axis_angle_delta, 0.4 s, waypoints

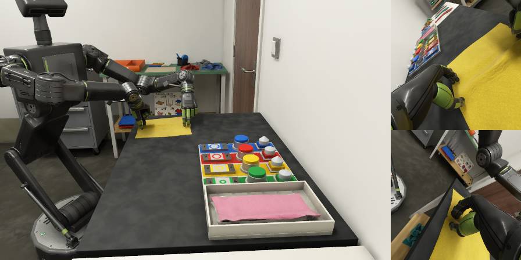R 425 123 16, 14 11 -98, -50 87 3, 16, tips 15 32 124, 24 64 126, 6 61 125, -10 41 65, -22 39 59. L 590 253 16, 0 -2 -100, -54 84 -2, 44, tips 15 -18 125, 24 -76 125, 6 -76 125, -10 -40 66, -22 -39 60. Base. Camera 1215 -838 494, -43 82 -38, 89 46 -2

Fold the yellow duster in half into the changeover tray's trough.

right position: 0.1 -0.1 -0.4; rotation: -0.90 -0.44 0.04 0.5; gripper: 1.5; thumb: 0.0 0.1 0.0; index: 0.0 -0.2 0.0; ring: 0.0 0.0 -0.1; little: 0.0 0.0 0.0
left position: 0.3 -0.4 -0.3; rotation: 0.76 0.58 0.31 0.2; gripper: 2.9; thumb: 0.0 -0.4 0.0; index: 0.0 0.8 0.0; middle: 0.0 0.8 0.0; ring: 0.0 0.0 0.1; little: 0.0 0.0 -0.1
base: 0.0 0.0 0.0
